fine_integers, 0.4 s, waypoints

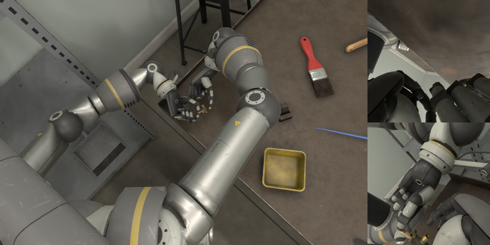R 560 -251 70, -94 -6 -33, 9 91 -42, 25, tips 13 14 105, 13 65 106, 5 36 62, -8 34 55, -18 33 50. L 520 -244 90, -39 -89 22, 78 -19 60, 0, tips 15 -32 91, 16 -44 91, 5 -37 53, -8 -36 47, -19 -35 43. Camera 240 -333 875, 30 17 -94, -1 -98 -18
55973,-25070,7012,-3738,-18874,3516,2477,1278,1351,10476,1284,6536,10573,484,3640,6232,-802,3356,5516,-1791,3264,5013,52037,-24371,8958,13916,3549,-11025,0,1474,-3211,9101,1625,-4416,9058,515,-3750,5285,-815,-3637,4734,-1860,-3539,4266

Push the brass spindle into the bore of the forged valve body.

54973,-25230,6576,-3671,-20013,3291,1784,1277,1842,10425,1289,5946,10524,492,3645,6247,-828,3371,5520,-1778,3245,5001,52060,-24362,9011,13927,3566,-10950,22,1349,-3499,8817,1630,-4093,8893,515,-3750,5485,-823,-3555,4793,-1760,-3439,4366
